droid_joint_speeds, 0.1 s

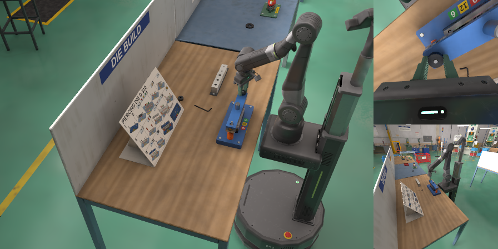R joints 7 9 118 0 52 20, 324 -100 145, 0 0 -100, 46 89 0, 31. Torso joints 475. Base. Camera 82 1444 1493, 24 -65 -72, -95 -32 -2

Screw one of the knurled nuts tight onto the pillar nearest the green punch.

[0.00, 0.00, 0.00, 0.00, 0.00, 0.00, 0.60, 0.000, 0.000, 0.000, 0.00]
